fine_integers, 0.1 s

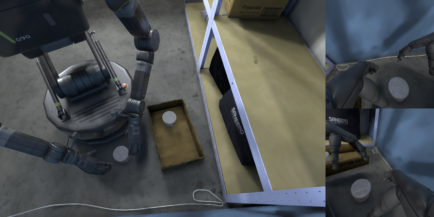R 381 -82 166, -16 39 -90, 93 38 0, 96, tips 15 -12 123, 21 106 124, 4 106 125, -13 107 122, -28 104 102. L 384 67 190, -7 -41 -91, -98 19 -1, 96, tips 15 9 124, 21 -103 125, 4 -103 125, -12 -103 122, -28 -102 104. Camera 700 105 1030, -43 23 -87, 49 87 -1
38108,-8158,16631,-15366,-22871,-3411,9600,1496,-1203,12307,2110,10564,12424,396,10632,12532,-1254,10668,12163,-2814,10436,10223,38368,6739,18963,17777,-21506,3906,9600,1538,888,12407,2136,-10257,12482,386,-10333,12496,-1245,-10346,12162,-2798,-10152,10386

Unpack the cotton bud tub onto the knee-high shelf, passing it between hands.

37994,-4127,15947,-15265,-22730,-3564,9600,1492,-1200,12307,2112,10562,12425,393,10631,12533,-1256,10666,12164,-2816,10434,10224,38767,10135,22074,19571,-20029,4364,9551,1545,892,12420,2129,-10279,12483,393,-10376,12492,-1240,-10365,12157,-2814,-10246,10332
